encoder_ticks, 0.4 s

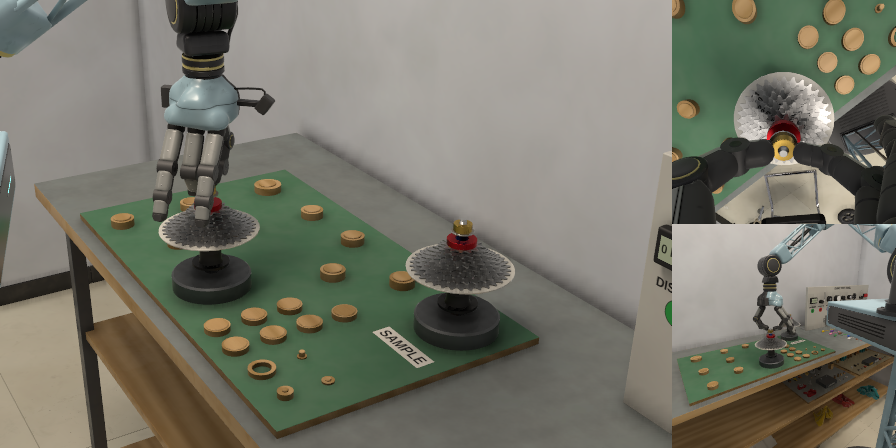R joints 7 52 65 125 -66 51 -142, 434 363 183, -1 1 -100, -46 -89 -1, 18, tips 0 -22 158, 30 104 172, 0 19 160, -30 110 168. Torso joints 602. Camera 300 -976 740, 22 88 -42, 97 -24 1
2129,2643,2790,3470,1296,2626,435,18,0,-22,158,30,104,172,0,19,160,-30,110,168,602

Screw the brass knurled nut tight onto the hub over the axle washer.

2081,2581,2714,3466,1368,2560,860,3,0,-10,152,30,99,174,0,-3,148,-30,105,172,601
